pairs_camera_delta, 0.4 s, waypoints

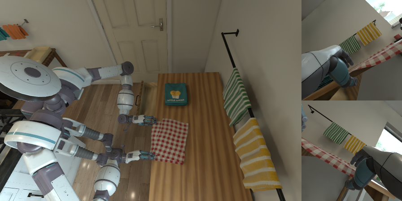R -10 421 1075, 87 33 36, 48 -47 -74, 65, tips 21 15 153, 30 101 154, 6 101 155. L 14 193 1223, 89 32 33, -46 48 75, 50, tips 21 -23 153, 30 -93 155, 6 -93 155. Base. Camera 1886, -12 -58 -81

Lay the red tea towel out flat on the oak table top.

R: position x=+5 y=+1 z=+0 rotation rx=+0.0 ry=-0.1 rz=+0.0 thumb thumb_x=+0 thumb_y=+0 thumb_z=+0 index index_x=+0 index_y=+0 index_z=+0 middle middle_x=+0 middle_y=+0 middle_z=+0 | L: position x=+2 y=+1 z=-1 rotation rx=+0.1 ry=-0.6 rz=+0.4 grip=-1 thumb thumb_x=+0 thumb_y=+0 thumb_z=+0 index index_x=+0 index_y=+1 index_z=+0 middle middle_x=+0 middle_y=+1 middle_z=+0 | base forward=+0 left=+0 turn_left=+0.0
